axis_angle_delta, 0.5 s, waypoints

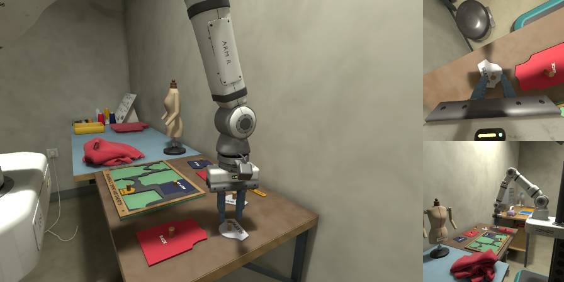R 514 -54 47, 0 0 -100, -94 33 0, 32. Base. Camera 228 -401 336, 53 81 -24, 84 -55 2

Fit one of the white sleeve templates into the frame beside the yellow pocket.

position: 0.1 0.1 -2.3; rotation: -0.80 -0.55 -0.26 0.2
base: 0.0 0.0 0.0
